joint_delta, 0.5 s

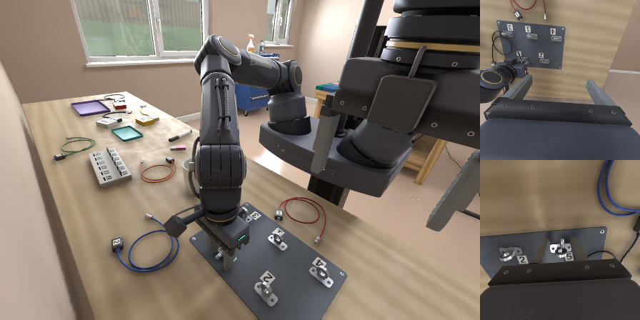R joints -9 80 32 58 -57 67 -128, 566 58 19, 0 1 -100, 1 -100 -1, 40. L joints -4 26 0 78 -21 78 9, 514 249 292, 0 0 -100, 0 100 0, 110. Torso joints 541. Base. Camera 751 281 426, -61 -60 -51, -72 69 5

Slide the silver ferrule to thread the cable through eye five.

R500498499505497495503460 B500500500
